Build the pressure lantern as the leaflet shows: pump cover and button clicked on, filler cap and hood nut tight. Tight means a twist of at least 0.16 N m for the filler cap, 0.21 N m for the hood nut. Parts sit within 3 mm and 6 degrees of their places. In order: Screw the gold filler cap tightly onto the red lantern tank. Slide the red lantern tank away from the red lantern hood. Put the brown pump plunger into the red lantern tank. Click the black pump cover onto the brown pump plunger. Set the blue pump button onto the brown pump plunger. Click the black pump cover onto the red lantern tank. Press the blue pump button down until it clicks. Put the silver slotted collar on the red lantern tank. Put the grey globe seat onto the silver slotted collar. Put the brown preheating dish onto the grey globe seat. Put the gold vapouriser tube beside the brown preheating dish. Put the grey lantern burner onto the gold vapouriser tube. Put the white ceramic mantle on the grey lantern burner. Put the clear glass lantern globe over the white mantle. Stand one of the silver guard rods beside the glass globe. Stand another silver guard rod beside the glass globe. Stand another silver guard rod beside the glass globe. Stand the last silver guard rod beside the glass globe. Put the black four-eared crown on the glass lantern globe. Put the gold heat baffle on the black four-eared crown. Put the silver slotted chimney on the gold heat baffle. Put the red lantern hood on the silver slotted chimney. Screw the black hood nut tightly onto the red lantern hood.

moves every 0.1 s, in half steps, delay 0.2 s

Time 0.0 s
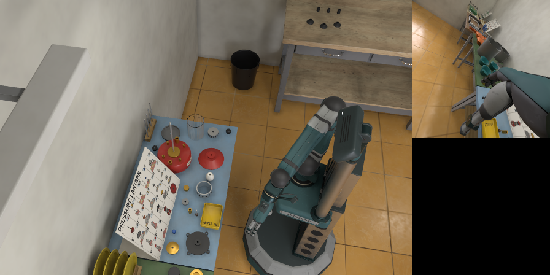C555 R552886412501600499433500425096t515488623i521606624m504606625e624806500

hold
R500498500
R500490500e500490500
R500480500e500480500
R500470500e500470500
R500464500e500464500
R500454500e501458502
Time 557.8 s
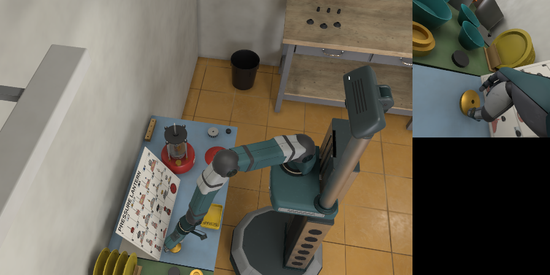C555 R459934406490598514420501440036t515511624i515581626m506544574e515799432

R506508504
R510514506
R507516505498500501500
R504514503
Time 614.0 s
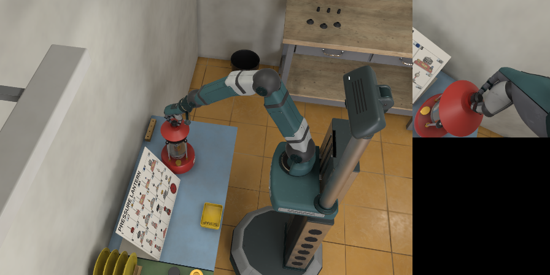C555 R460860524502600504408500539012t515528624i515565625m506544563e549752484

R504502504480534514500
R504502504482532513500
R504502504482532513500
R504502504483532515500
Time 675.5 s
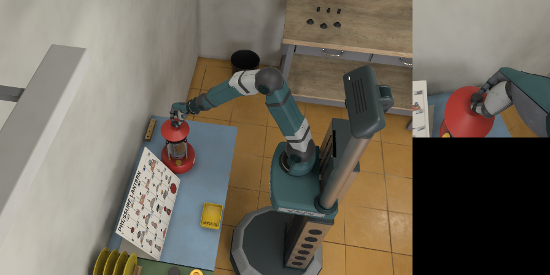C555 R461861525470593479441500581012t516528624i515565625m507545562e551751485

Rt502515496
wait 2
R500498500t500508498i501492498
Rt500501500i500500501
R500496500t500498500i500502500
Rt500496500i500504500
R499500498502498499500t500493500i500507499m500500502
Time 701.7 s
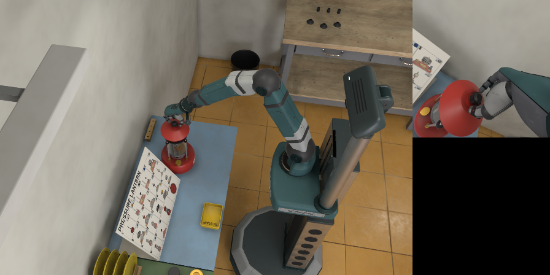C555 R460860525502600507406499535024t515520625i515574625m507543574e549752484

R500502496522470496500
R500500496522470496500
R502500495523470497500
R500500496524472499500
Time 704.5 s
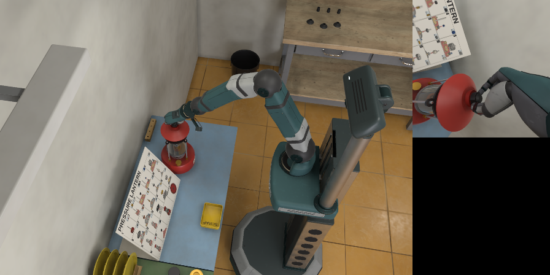C555 R460861524497591541400500492012t514527624i515566625m507543568e550751482

R499498503488512499500
R499498503489514501500m500501498
R501498502489514501500
R501498502489514501500
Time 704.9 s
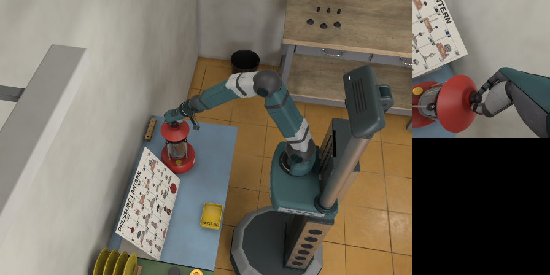C555 R460860524500594533400500501012t513527624i515566625m507543565e549751483

R501498502489514501500t505517495m500501499
R501498502489514501500
R502498504489514501500
R500498504489514501500
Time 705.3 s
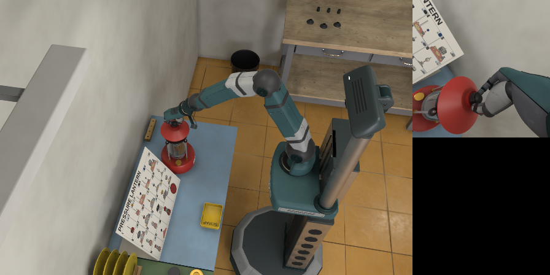C555 R460860524502597526401500510013t512527624i515566625m507545563e549752483

R502498504491512500500t507517495i502486496
R501498502494510501500
R501498502496508502500
R501498502496504502500
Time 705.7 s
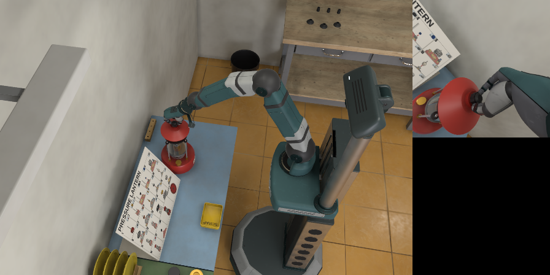C555 R460860524504598519402500519013t512527624i515566625m507545563e549752484

hold
Rt508517495
R500498500500500500500
hold
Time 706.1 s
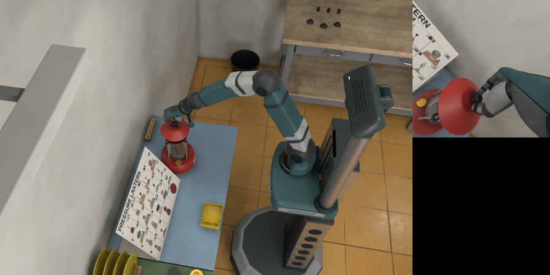C555 R460860524504598517402500521013t512527624i515566625m507545563e549752484

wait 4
R500500500498502501500t508519494i502486496
R501500502496504502500
R501498502494508501500
R501498502492510502500
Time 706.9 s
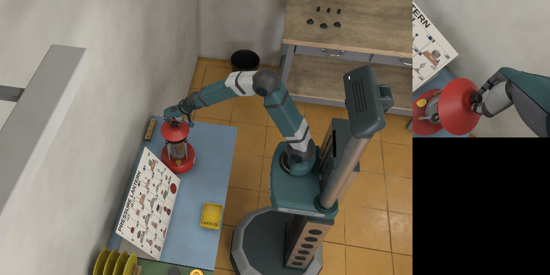C555 R460860524503599517402500522013t513527624i515566625m507545563e549752484

R501498502490514503500
R501498502490516503500
R501500502490514503500
R501500502492512502500
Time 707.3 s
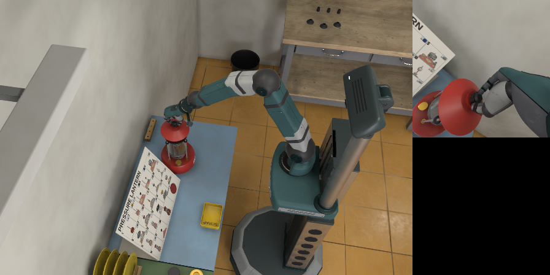C555 R460860524503599511404500529013t514528624i515566625m507545563e549752484

R501498502494510501500t509519494i502485496
R500498500495508503500
hold
R500500500
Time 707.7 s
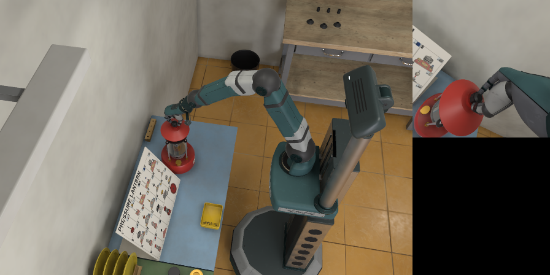C555 R460860525503600506407500536013t514528624i515566625m507545563e549752484

hold
Rt504517495
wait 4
R500500500498502501500
R501500502498504501500
R501500502494508501500
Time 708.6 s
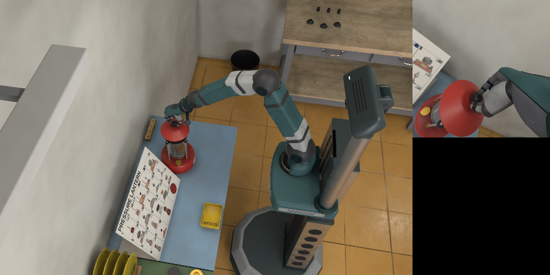C555 R460860524502600505407500538012t517528624i515566625m507545563e549752484

R501500502492512502500
R501500502491514504500
R502500504491514504500
R502500504491514504500
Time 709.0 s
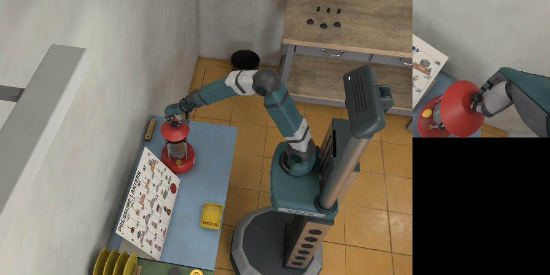C555 R460860524501600501410500543012t516528624i515566625m507545563e549752484

R502500504491514504500
R502500504493510504500
R502500504496506502500
hold
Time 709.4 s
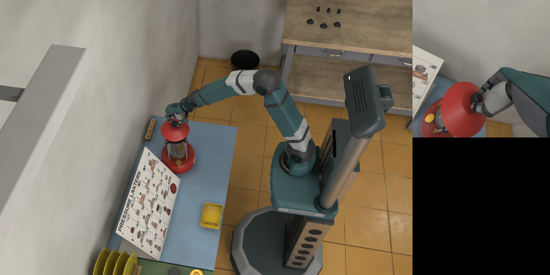C555 R460860524497600495414500551012t515528624i515566625m507545563e549752485

hold
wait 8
R502500504498504501500
R502500504496506502500
R502500504495508503500
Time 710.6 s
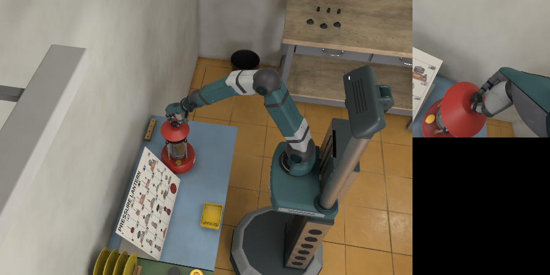C555 R460860525497600495415500553012t515528624i515566625m507545563e549752485

R502500504494510505500
R502500504492514506500
R502500504492516506500
R502500504492514506500
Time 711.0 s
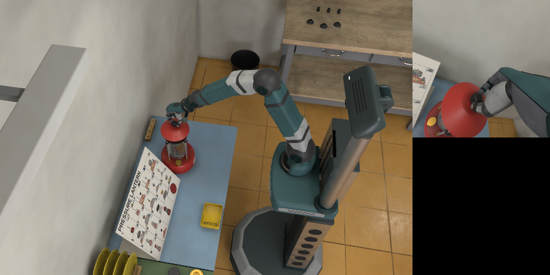C555 R461860525494599491418500558012t515528624i515566625m507545563e550752485

R502500504494512505500
R502500504495510503500
R502500504496508502500
hold
